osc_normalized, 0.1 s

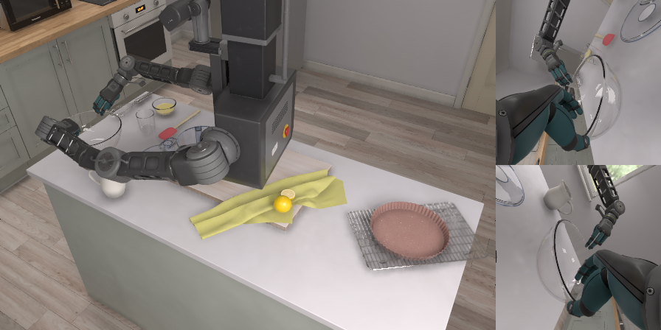R 775 -197 129, 51 15 -85, -8 99 13, 44, tips 15 17 124, 21 75 125, 4 76 125, -13 76 121. L 774 45 132, 51 -15 -85, 7 99 -13, 42, tips 15 -18 124, 24 -75 126, 7 -75 126, -10 -40 66. Base. Camera -453 1117 1180, 30 -71 -63, -93 -38 -2

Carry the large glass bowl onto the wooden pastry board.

[0.003, 0.003, -0.066, 0.000, 0.000, 0.000, 0.26, 0.000, 0.007, 0.000, 0.000, -0.011, 0.000, 0.000, 0.000, 0.000, 0.000, -0.010, 0.000, 0.004, -0.001, -0.067, 0.000, 0.000, 0.000, 0.28, 0.000, -0.010, 0.000, 0.000, 0.014, 0.000, 0.000, 0.014, 0.000, 0.000, 0.000, 0.000, 0.000, 0.000, 0.000]
